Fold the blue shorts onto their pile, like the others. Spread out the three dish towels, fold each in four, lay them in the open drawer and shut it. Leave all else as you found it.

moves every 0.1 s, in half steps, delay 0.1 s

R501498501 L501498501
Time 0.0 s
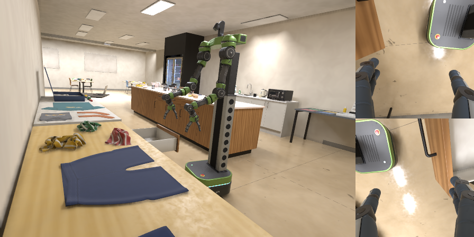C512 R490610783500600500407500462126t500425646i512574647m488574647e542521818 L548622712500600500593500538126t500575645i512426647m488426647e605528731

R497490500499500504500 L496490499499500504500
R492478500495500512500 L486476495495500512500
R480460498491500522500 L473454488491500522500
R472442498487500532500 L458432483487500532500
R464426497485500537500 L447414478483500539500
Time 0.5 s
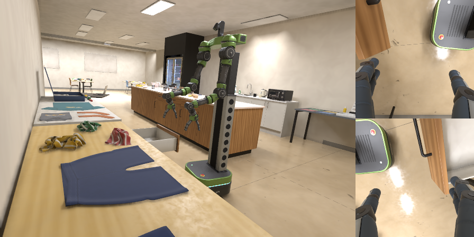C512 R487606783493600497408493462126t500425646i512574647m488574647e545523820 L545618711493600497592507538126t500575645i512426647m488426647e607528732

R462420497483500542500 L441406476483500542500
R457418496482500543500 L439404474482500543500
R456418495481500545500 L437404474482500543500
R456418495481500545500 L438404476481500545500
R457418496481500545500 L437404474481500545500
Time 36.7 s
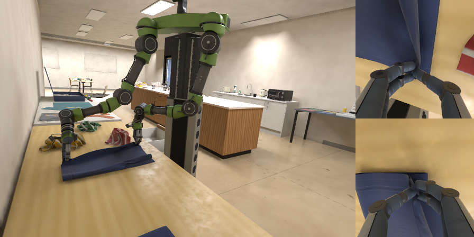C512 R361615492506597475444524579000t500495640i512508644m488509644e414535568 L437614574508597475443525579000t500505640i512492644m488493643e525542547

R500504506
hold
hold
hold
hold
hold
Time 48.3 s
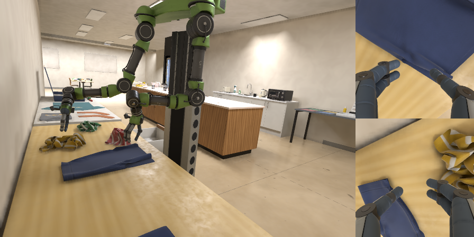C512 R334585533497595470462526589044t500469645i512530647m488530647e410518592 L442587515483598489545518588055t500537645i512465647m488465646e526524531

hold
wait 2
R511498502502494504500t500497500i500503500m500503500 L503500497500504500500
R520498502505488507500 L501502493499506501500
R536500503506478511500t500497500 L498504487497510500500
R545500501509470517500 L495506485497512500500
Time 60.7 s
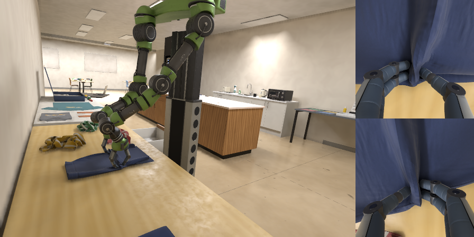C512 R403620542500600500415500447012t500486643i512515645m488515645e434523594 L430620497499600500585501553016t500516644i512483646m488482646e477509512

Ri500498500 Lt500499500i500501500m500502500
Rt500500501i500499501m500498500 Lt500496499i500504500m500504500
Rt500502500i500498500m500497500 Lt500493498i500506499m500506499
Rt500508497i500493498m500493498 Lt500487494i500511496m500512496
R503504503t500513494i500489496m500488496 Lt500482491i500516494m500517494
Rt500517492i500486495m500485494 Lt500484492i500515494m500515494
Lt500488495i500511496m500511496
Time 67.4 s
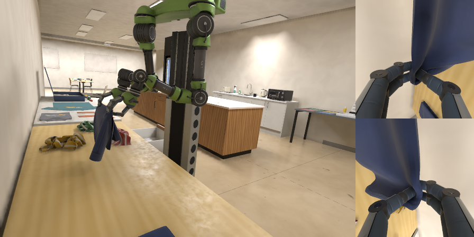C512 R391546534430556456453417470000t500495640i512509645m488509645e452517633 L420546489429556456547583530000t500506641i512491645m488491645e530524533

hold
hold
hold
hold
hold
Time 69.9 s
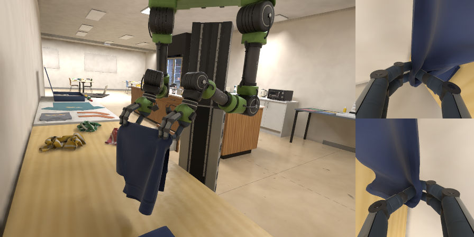C512 R455547435449556435466417456000t500495640i512509644m488509645e478517549 L497547402448556435534583544000t500506641i512491645m488491645e586524481

B526553537
B524547533
B520540529
B517533523
B513526518
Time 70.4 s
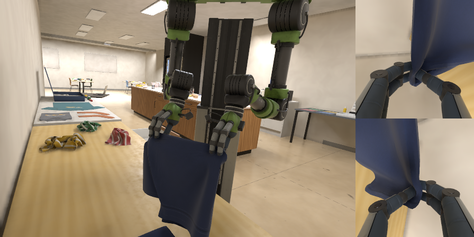C512 R490547403458556428472417452000t500495640i512509644m488509645e498517517 L536547376458556429528583548000t500506641i512491645m488491645e615524466

B509517512
Rm500483492 B505509507
hold
hold
Rt500517491 L497498503
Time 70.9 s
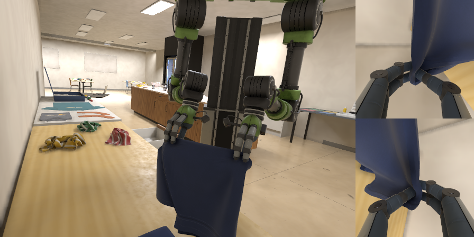C512 R498547396460556427474417451000t500494641i512509644m488509645e501517512 L545546371460556427527583549000t500506641i512491645m488491645e619524463

hold
hold
Rm500483491
hold
hold
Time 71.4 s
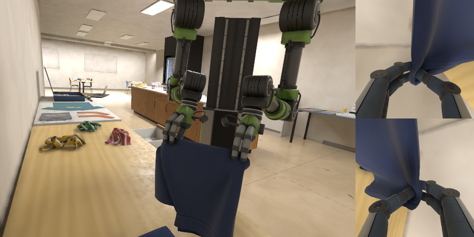C512 R497547396461556427473417451000t500495641i512509645m488509645e501517512 L544546371460556427527583549000t500506641i512491645m488491645e619524463

R499498504
hold
hold
hold
hold
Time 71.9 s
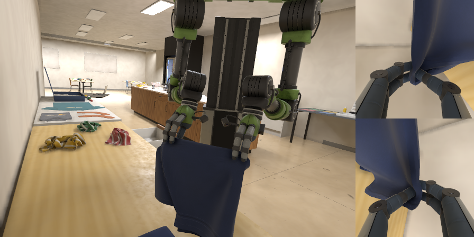C512 R497547397461556427473417451000t500495641i512509645m488509645e501517512 L544546371460556427527583549000t500506641i512491645m488491645e619524463

hold
hold
R497498489500496500500 L498498496501496501500
R493498472500492500500 L498498487501492501500
R486498450500486500500 L495496476504486504500
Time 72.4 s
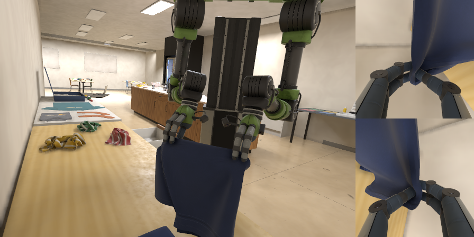C512 R497547396461556427474417451000t500495641i512509645m488509645e502517512 L544546371460556427526583549000t500506641i512491645m488491645e619524463

R483496430500480500500 L493498466507482504500
R479496419501476501500 L491496459507480504500
R478496412500474503500 L491496457507478504500
R478496412499474501500 L490496458507478504500
R478494412499474501500 L490496458509478505500
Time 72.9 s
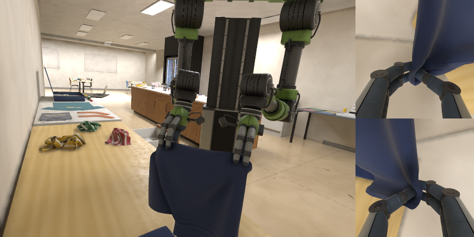C512 R494546381471556422481417447000t500495641i512509645m488509645e507522497 L543546363468558425517581556000t500506641i512492645m488491645e612524456

R476494413500474500500 L491496459509478505500
R476494413501474501500 L491494459507478507500
R478494412501476501500 L491494459507478507500
R478494412500476503500 L491496459509478505500
R481494412499474501500 L490496458507476504500
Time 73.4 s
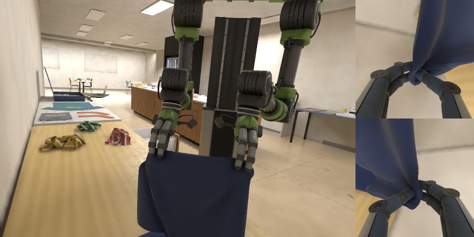C512 R489546363485556419491417444000t500495641i512509644m488509645e507524479 L541546355477562425506578562000t500506641i512492645m488491645e606522448

R482496413499474501500 L490494458507476504500
R489496411500472500500 L490496458504474504500
R495496411500472500500 L490496461504474504500
R499496409503472500500 L490496461503474503500
R502496409503472500500 L490496461503472503500
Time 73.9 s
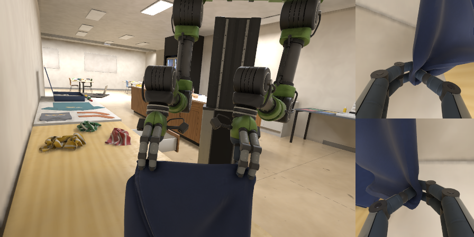C512 R486546345500556417502417444000t500495641i512509644m488509645e503522462 L539546346489564424493575565000t500506641i512492645m488491645e599520440

R503496411503470500500 L490496461503472503500
R505496409500470500500 L490498461503472503500
R503496411500470500500 L490496461503472503500
R502496409500472500500 L490496461503472503500
R503496411501472499500 L491496459503472503500
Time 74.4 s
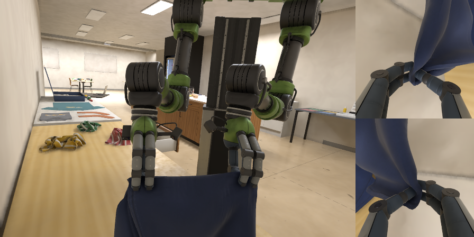C512 R487546327517557420513418444000t500495641i512509644m488509645e499516443 L537546338502566425479574564000t500506641i512492645m488491645e592517432

R505496409501472499500 L491498459503472503500
R505496409500470500500 L491498459503472503500
R505496409501470501500 L490498461503472503500
R503494408501470501500 L490496461503472503500
R503494411501472501500 L491496462503474503500
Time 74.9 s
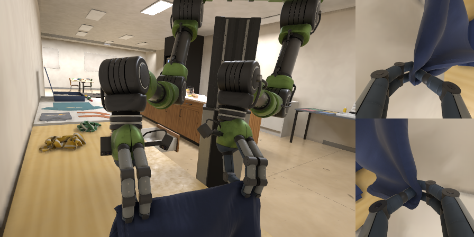C512 R487546310531558425523418447000t500495641i512509644m488509645e495508427 L535546330514568428467572561000t500506641i512492645m488491645e587513425

R504494425501476499500 L493496466503478503500
R503496440500480500500 L496496475501482501500
R503496464500488500500 L498496485501488501500
hold
hold
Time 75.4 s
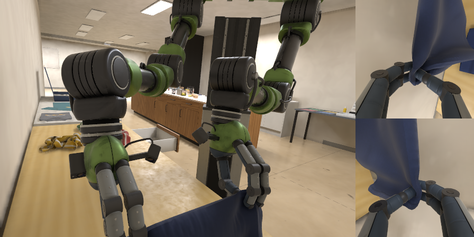C512 R488546295543558431531419450000t500495641i512509644m488509645e490492410 L533546323524569432458571557000t500506641i512492645m488491645e582507418

hold
R502494504
hold
hold
hold
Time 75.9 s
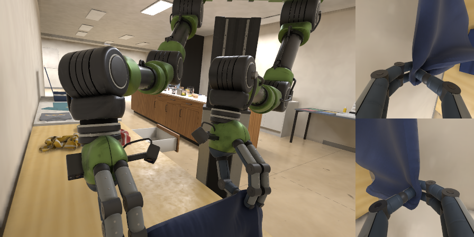C512 R488546295543559431531419450000t500495641i512509644m488509645e490490409 L533545323524569432457570557000t500506641i512492645m488491645e581507418

hold
hold
hold
hold
hold
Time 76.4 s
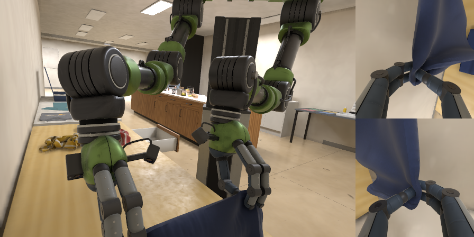C512 R488546295543559431531419450000t500495641i512509644m488509645e490491409 L533545323524569432457570557000t500506641i512492645m488491645e581507418

hold
hold
hold
hold
hold
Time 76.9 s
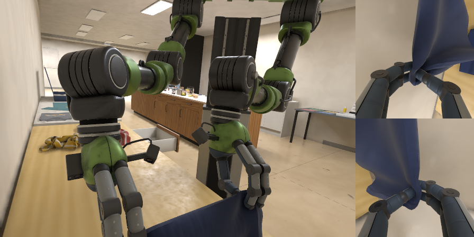C512 R488546295543559431531419450000t500495641i512509644m488509645e490491409 L533546323524569432457570557000t500506641i512492645m488491645e581507418

hold
hold
hold
R500504506501500501500 L502506507
R498514511 L498516511
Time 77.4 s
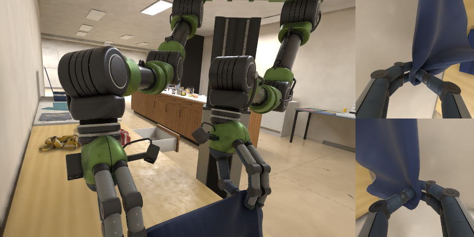C512 R488546295543559431531419450000t500495641i512509644m488509645e490491409 L533545323524569432457570557000t500506641i512492645m488491645e581507418

R494528516503500503500 L495530517501500501500
R491540522503500503500 L491540522
R488546525503500503500 L488548525
R487550529503500503500 L488550527501500501500
R486550530503500503500 L487550529503500503500
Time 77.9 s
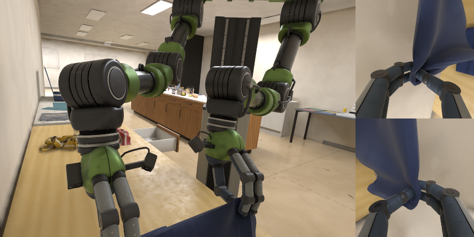C512 R486553298542561433532420449000t500495641i512509644m488509645e489492410 L531552326524570433457570557000t500506641i512492645m488491645e582508420

R486548530503500503500 L486550530
R484548529503500503500 L486550530503500503500
R484548529503500503500 L486550530503502503500
R483548530503500503500 L486550530
R484548532503500503500 L483550530503502503500
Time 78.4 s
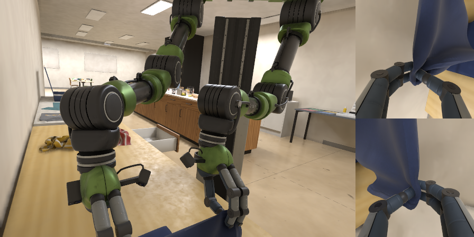C512 R483562303542562434533422447000t500495641i512509644m488509645e488494412 L528562331523572434456568558000t500506641i512492645m488491645e581509422

R484546532503500503500 L484548532503500503500
R483546533503500503500 L483546533503500503500
R482544535503500503500 L482544535503500503500
R480542536503500503500 L480544536
R479542538503500503500 L480542536503500503500
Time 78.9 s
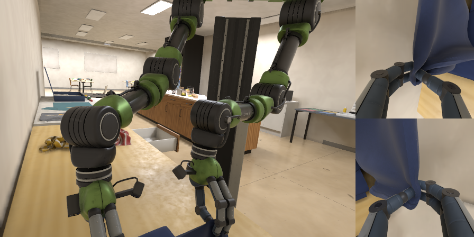C512 R479572308541564435535424446000t500495641i512509644m488509645e487495414 L525572337522573435455566560000t500506641i512492645m488491645e581510424

R480540539504500501500 L480542539503500503500
R480540539 L480542539503502503500
R480540539503500503500 L480542539503500503500
R480540539503500503500 L480542536503500503500
R479540538503500503500 L480540536503500503500
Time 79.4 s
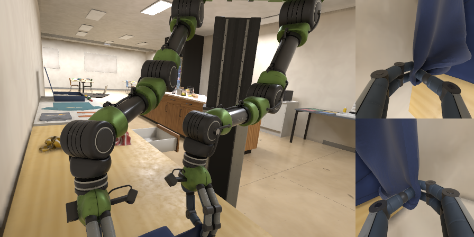C512 R475580315540566437535425444000t500495641i512509644m488509645e485497417 L520580344521575437454565561000t500506641i512492645m488491645e579510426

R483534533503500503500 L484534532503500503500
R486528528 L487526526
L492516517
R498506511 L498508511501502501500
hold
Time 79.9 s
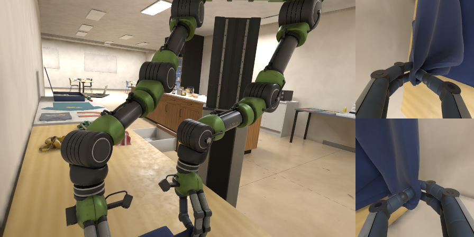C512 R471587321539568438536426443000t500495641i512509644m488509645e484498419 L517587349520576438454563562000t500506641i512492645m488491645e577509427

hold
hold
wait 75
R499502510 L499502507
R494508516501500501500 L494508516500500503500
R486518528 L487518526500500506500
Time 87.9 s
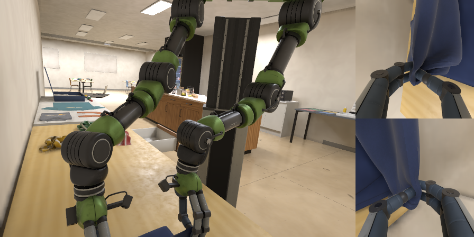C512 R471588321539568438536427443000t500495641i512509644m488509645e484499419 L516588350520576438454563563000t500506641i512492645m488491645e577509427

R480524536503500503500 L482526535502502507500
R478528542503500503500 L478530542500502508500
R476530543504500504500 L476532543500504508500
R475532545 L477534546500504508500
R476532543504500504500 L478534545500504508500
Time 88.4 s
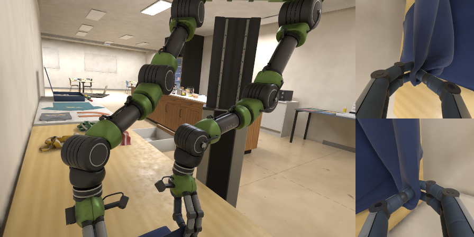C512 R467593328538570439537428441000t500495641i512509644m488509645e483501422 L512593356516577438452561563000t500506641i512492645m488491645e577510429

R475532545 L478534545500502508500
R475532545506500503500 L478534545500502508500
R477532546 L476532543500502508500
R475530545504500504500 L477532546500504508500
R475528545504502504500 L475530545502504510500
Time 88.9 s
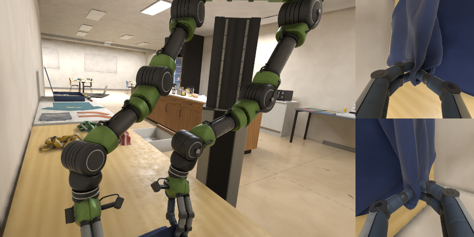C512 R462601337537572442539431439000t500495641i512509644m488509645e480502425 L507600365510578438450558564000t500506641i512492645m488491645e575510432

R475526548506500505500 L475528548502504510500
R474522549507500504500 L474524549503504511500
R474520549509500505500 L474522549503502511500
R472520548509500505500 L472522551505504510500
R472520548507500507500 L475522548505504510500
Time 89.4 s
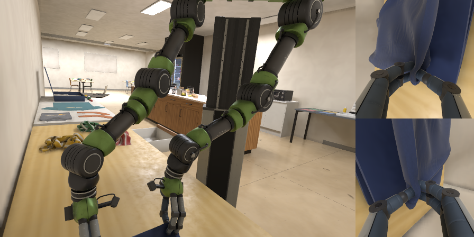C512 R457606345535575444540434436000t500495641i512509644m488509645e479504428 L502606373504579439448554566000t500506641i512492645m488491645e574510435

R475518542506500505500 L478520542503504508500
R482514535504500504500 L485516535503502508500
L490508523
R496502513 L496504513
hold
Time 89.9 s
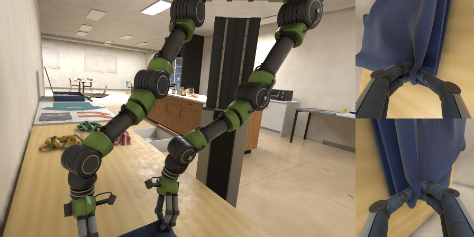C512 R452610352533578448542438434000t500495641i512509644m488509645e478505430 L497610380499581441446550568000t500506641i512492645m488491645e572510436

hold
hold
R499498507 L499498507
R498498511t500515492i500485493m500484492 L496498510t500484492i500515493m500516493
R496496513t500510496i500489496m500488495 L495496512t500489495i500510495m500511495
Rt500508497i500491497m500490496 Lt500491496i500508496m500509496
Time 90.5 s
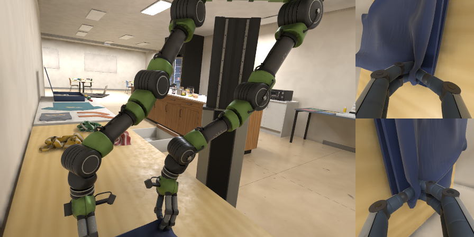C512 R451610353533579448542438434000t500495641i512509644m488509645e478505431 L497610381499581441446549569000t500506641i512492645m488491645e572510436

R499494507t500504499i500494498m500493497 L500496506t500496499i500505498m500506498
Rt500495502i500502500m500501499 L502496504t500505502i500498500m500498500
R502494504t500486504i500510501m500509501 L502496504t500513503i500490501m500491501
R502494504t500489503i500507501m500507501 L502494504t500510503i500492502m500493501
R502494504t500485502i500512501m500513501 L502494504t500515502i500487501m500487501
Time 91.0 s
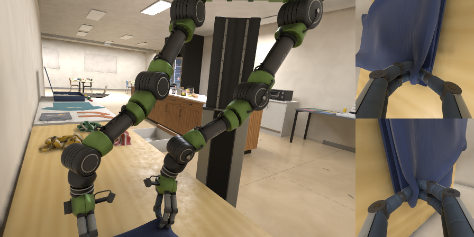C512 R451610354533579448542438434007t500489644i512512646m488512646e478507433 L496610382499581441446549569007t500512644i512488645m488487646e572510437

R500492506t500495501i500505501m500505501 L500492506t500506501i500495501m500495501
R496484513t500492500i500508500m500508500 L499486513t500508500i500492500m500492500
R491474522t500497500i500504500m500504500 L497476521t500503500i500496500m500497500
R484462532t500494500i500506500m500506500 L494462533t500505500i500494500m500494500
R479452538t500497500m500503500 L492452541m500497500
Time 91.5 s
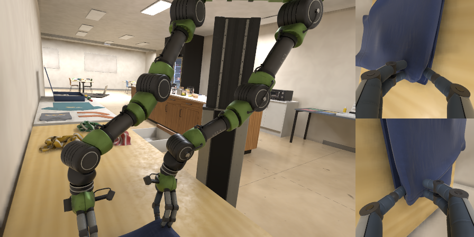C512 R449607356533579448542438433033t500474646i512524647m488525647e480510438 L495607384499581441446549569033t500526646i512476647m488475647e574512439

R476446543t500495500i500505500m500505500 L492448547t500505500i500495500m500495500
R477444546500502500500 L492444541t500503500
R475442553499510499500t500494500i500506500m500506500 L498438514503502506500t500506500i500494500m500494500
R476440559496520499500t500497500i500504500m500503500 L502432480508504512500t500503500i500497500m500497500
R476438568493528499500t500493500i500507500m500507500 L505428453512506519500t500507500i500493500m500493500
